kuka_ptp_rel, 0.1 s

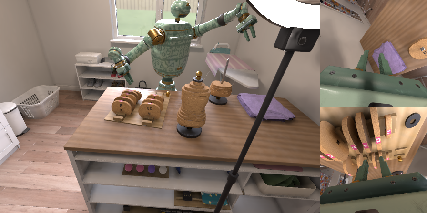R joints -26 40 72 105 134 -137 -14, 228 -584 967, 41 28 -87, -63 78 -5, 30. L joints 124 8 -97 52 115 -73 148, 696 18 1286, 66 -27 -70, -71 7 -70, 29. Torso joints 332. Base. Camera 1149 -1144 1443, -62 57 -53, 66 75 5

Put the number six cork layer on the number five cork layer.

R: PTP_REL {A1 -0.73, A2 0.69, A3 0.91, A4 -4.64, A5 0.17, A6 -0.39, A7 -3.62}
L: PTP_REL {A1 0.05, A2 -0.06, A3 0.04, A4 -0.13, A5 0.07, A6 -0.08, A7 -0.05}
